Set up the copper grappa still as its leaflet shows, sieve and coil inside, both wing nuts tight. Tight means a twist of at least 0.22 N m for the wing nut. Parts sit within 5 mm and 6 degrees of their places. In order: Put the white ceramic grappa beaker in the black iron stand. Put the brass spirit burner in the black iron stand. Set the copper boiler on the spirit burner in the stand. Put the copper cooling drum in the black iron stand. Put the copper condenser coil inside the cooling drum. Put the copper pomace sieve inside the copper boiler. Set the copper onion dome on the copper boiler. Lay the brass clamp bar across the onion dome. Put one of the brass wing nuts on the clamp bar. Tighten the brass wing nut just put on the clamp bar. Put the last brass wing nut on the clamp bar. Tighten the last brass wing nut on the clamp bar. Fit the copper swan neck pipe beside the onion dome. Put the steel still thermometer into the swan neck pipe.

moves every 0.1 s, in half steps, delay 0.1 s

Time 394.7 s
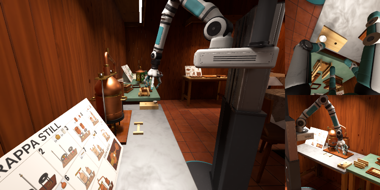C515 R522560523491599507409489539073t500455646i612463629m526536646r474536646l387463629e557406486

R534580534486506482500
R518558516492504490500
R506530503498502496500
R503510500
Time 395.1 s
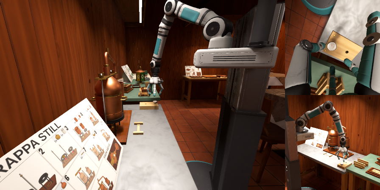C515 R527574528500600500409500542073t500455646i612463629m526536646r474536646l387463629e553418495

R501502499
hold
hold
hold
hold
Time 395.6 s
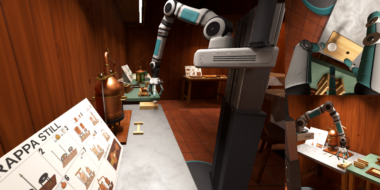C515 R527574528500600500409500542073t500455646i612463629m526536646r474536646l387463629e553419495

hold
R500498497
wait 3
R503514497t500503500m499498500r502498500
R504532498t500504500m497497500r503496500
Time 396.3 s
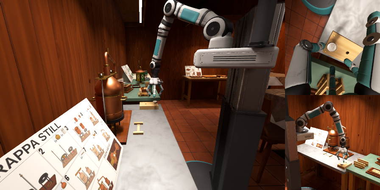C515 R526575528500600500409500542073t500455646i612463629m526536646r474536646l387463629e553420496

R504548498t500504500
R504554498t500504500m498497500r503496500
R503550497t500504500m498497500r503496500
R503540497t500504500m498497500
